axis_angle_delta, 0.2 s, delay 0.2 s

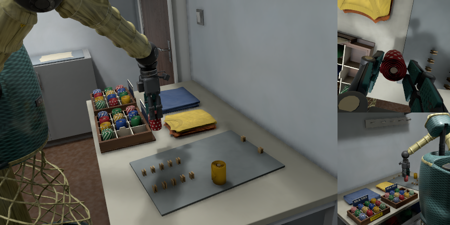R 648 -42 171, 1 -1 -100, 27 -96 1, 48. Base. Camera 721 -1089 630, -1 91 -41, 100 -3 -9

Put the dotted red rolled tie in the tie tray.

position: -10.2 5.7 0.7; rotation: 0.27 0.96 0.00 0.4; gripper: 4.3
base: 0.0 0.0 0.0
